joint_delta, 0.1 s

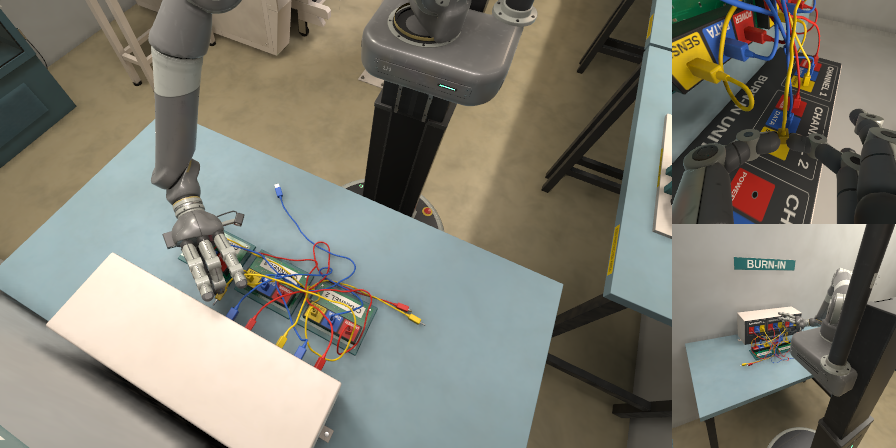R joints 48 77 11 82 -83 -81 34, 663 -167 134, 61 74 -28, 0 35 94, 7, tips 0 -17 157, 30 94 176, 0 13 160, -30 95 176. Torso joints 968. Base. Camera 778 135 839, -44 -20 -87, -43 90 1

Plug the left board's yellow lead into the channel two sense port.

R494513501479500501507493t500510495i500501500m500486492r500500499 B500500500
